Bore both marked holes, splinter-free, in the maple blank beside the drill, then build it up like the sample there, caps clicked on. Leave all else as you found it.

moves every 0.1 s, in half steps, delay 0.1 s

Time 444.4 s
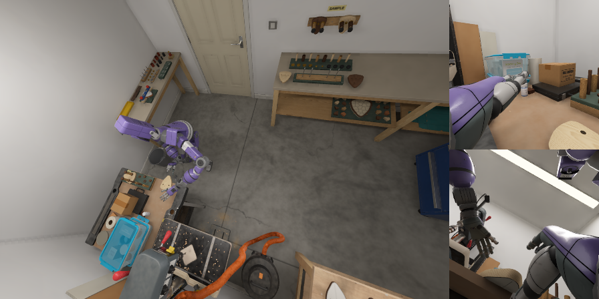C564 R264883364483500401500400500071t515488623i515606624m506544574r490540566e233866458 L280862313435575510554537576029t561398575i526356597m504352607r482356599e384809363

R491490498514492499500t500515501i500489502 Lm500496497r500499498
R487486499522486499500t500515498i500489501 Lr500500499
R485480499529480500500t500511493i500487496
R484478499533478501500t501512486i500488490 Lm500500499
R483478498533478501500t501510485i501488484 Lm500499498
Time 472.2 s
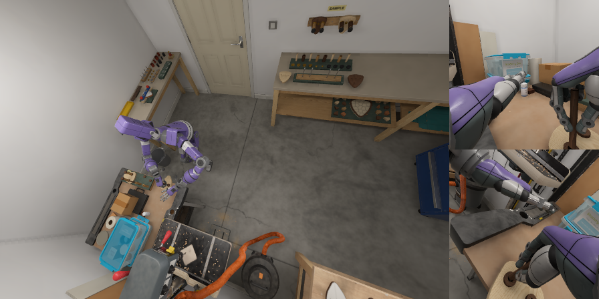C564 R267864331500600500508500400004t515536625i524554625m506556626r490542558e213848399 L280862313435575510554537576030t556396574i527356597m504347602r482356597e384809363

hold
R498498498
hold
hold
hold
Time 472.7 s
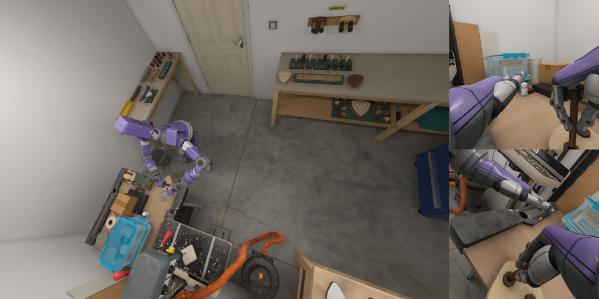C564 R267864331500600500508500400004t515536625i524554625m506557626r490542559e212848399 L280862313435575510554537576030t556396574i527356597m504347602r482356597e384809363

R500510500
R502520500
R502524500
R502520500
R502518500
R500520500
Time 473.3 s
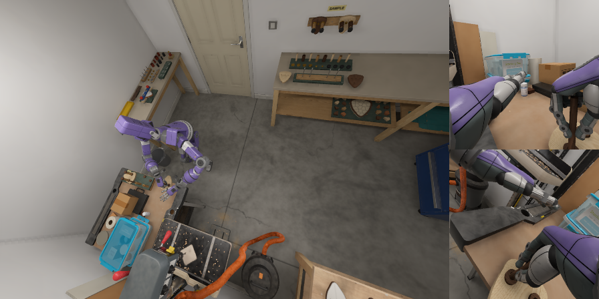C564 R267868330500600500508500400004t515536625i524554625m506557626r490542559e212849401 L280862313435575510554537576030t556396574i527356597m504347602r482356597e384809363

R500526500
R500528500t500507497
R500520500t500508497i500498499m500495497r500500499
Rr500501499
Ri499497499m500495498
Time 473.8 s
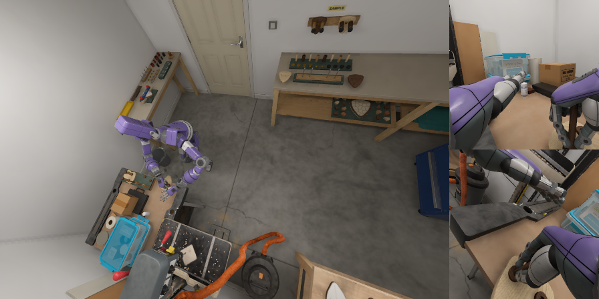C564 R267873330500600500508500400004t515536624i524554626m506556626r490541559e212851403 L280862313435575510554537576030t556396574i527356597m504347602r482356597e384809363

Ri499498499r500501499
hold
R498498500
R498494500
R496494501t499507498m500496498
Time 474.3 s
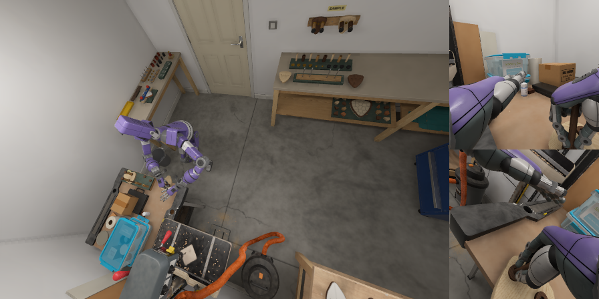C564 R267873330500600500508500400004t516536624i524555625m506556626r490543558e212851403 L280862313435575510554537576030t556396574i527356597m504347602r482356597e384809363

R494496501t499506498r500499501
R494502501
R496506501
R498508500t500506499i499498500r500500501
R498506500
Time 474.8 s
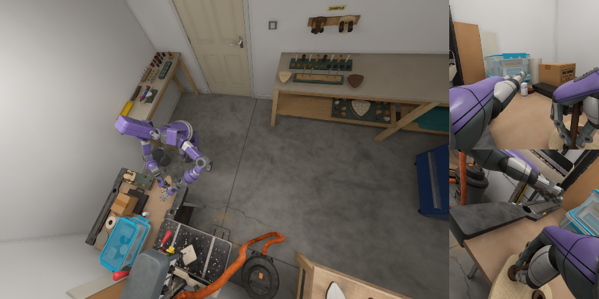C564 R266873331500600500508500400004t515536624i524554625m507556626r490542558e212851403 L280862313435575510554537576030t556396574i527356597m504347602r482356597e384809363

hold
R500504498
R500502498
hold
Rt500508498i500498499
R502502500501500504500t500509497r500500499
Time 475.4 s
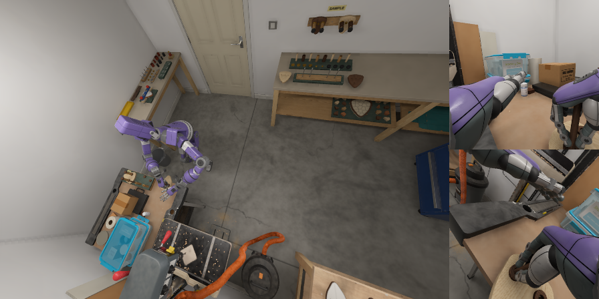C564 R266874330500600500508500400004t515535625i524554626m507556625r490542559e211851403 L281862313435575510554537576030t556396574i527356597m504347602r482356597e384809363

R504502499502500510500
R506500499503500514500i499497499m499495498
R505500497505500513500r500500499
R505500497504500511500t500507498i499498499m499496498
R504502499504500509500t499506498
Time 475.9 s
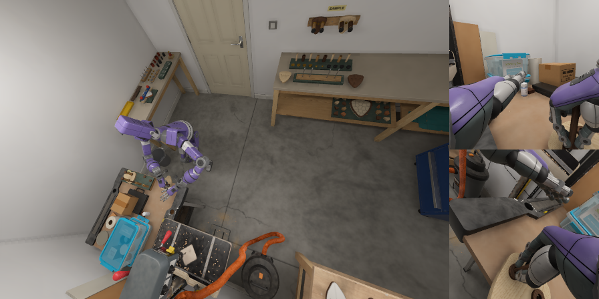C564 R266874330491600503508504400003t516536624i524554626m506556625r490542558e214850400 L281862313435575510554537576030t556396574i527356597m504347602r482356597e384809363

Rm500497499r500500501
R500504500
hold
R500506500
Rt500507498m500496498
Rt500508498i499497499r500500499
hold
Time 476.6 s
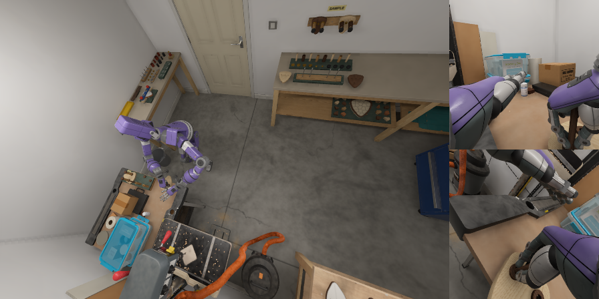C564 R267874330488599504508505400003t515536624i524554625m506555625r490542558e216849399 L280862313435575510554537576030t556396574i527356597m504347602r482356597e384809363

hold
Rt500504499i500498500m500498500
Rt500500499i501500500m500499500r500500501
Rt500499500i500501500m500501500
Rt500498500i500502500m500502500
Rt500498500i499503500m500503500
Rt500497500i500503500m500503500
Rt500492500i500511499m500510499r500499503
Rt500488500i500515500m500514500r500499505
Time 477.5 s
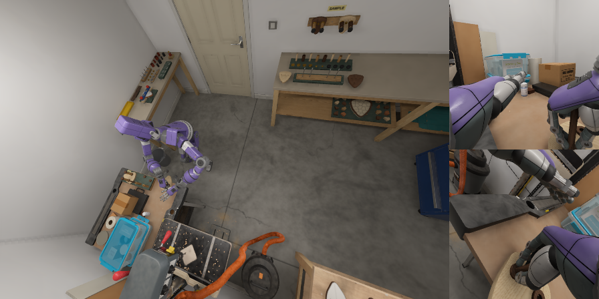C564 R267875330488599504508505400010t515533624i524558625m506559626r490542559e216849399 L280862313435575510554537576030t556396574i527356597m504347602r482356597e384809363

Rt500491500i500512500m500511500r500499505
Rr500499504
Rm501501500
hold
R498482500r500500501
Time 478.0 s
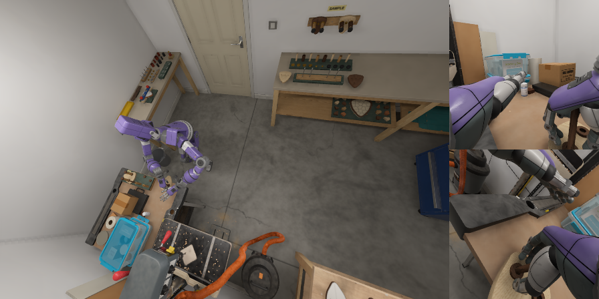C564 R266875330488599504508505400034t515522624i524572625m506572625r490540565e216849399 L280862313435575510554537576030t556396574i527356597m504347602r482356597e384809363

R496452501e494482481
R494422501e484462465
R494404501e472438447
R490396502t500504500i500495500m500496500e460418439
R484398503t501505499i500498499m500498499r500500499e462420449
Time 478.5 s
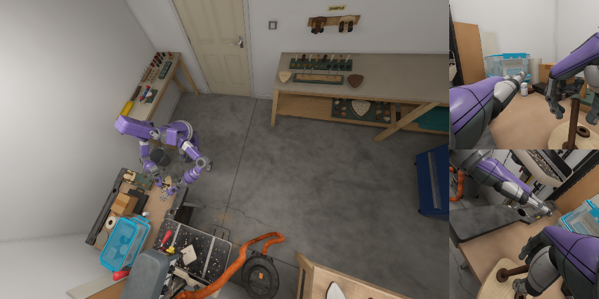C564 R265858330488599504508505400034t515522624i524572625m507571625r490540566e212842392 L281862313435575510554537576030t556396574i527356597m504347602r482356597e384809363

R462422506500500498500t500502500i500499500m500498500r500501500e463448479
R432456507t500501500i499500500m500499500r500501500e446478514
R410490509499500496500t500504499i499497500m500497499r500500499e431498541
R402498509t500499500i500500501m499500500r500499500
R402498509499500496500t500503500i500499500m500498500
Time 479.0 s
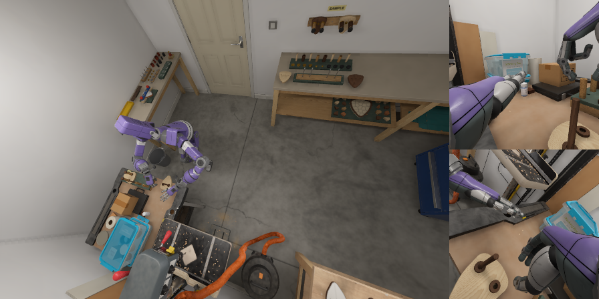C564 R250844332490599503508504400025t515527624i523568625m507567625r490541565e199830390 L280862313435575510554537576030t556396574i527356597m504347602r482356597e384809363

R402498509499500496500t500499501m500500501r500500501
R402498511499500496500t500502500i500498500m500499500
R402498511499500496500t500499500i500499500
R404498509499500496500
R406498508m500501500
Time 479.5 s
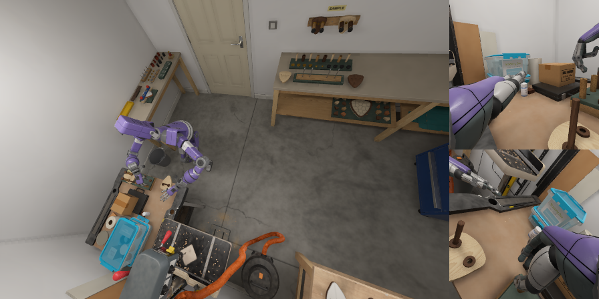C564 R224844335494600502508502400024t515527624i523567625m506567625r490540566e182829406 L280862313435575510554537576030t556396574i527356597m504347602r482356597e384809363

R404498509499500496500
R404498509
R402498509499500496500
R404498509
R404498511499500496500
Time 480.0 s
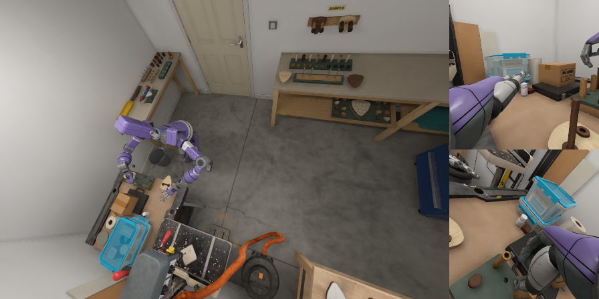C564 R199843337497600501509501400025t515527624i523567625m506568625r490540566e171824422 L280862313435575510554537576030t556396574i527356597m504347602r482356597e384809363

R402498511499502496500
R406496510497502497500
R418498508
R436498506500500498500
R472500502
